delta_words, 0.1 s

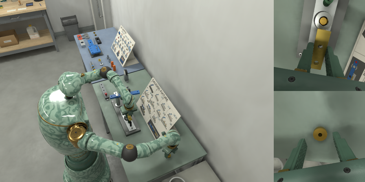R 200 1205 584, -1 100 0, 73 1 68, 52. L -78 1116 841, -6 99 13, 92 0 39, 24. Base. Camera 1252, -1 71 70, 100 2 0

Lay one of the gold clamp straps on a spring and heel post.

R right 0 L down 5 tipright 1 close 24 B500500500
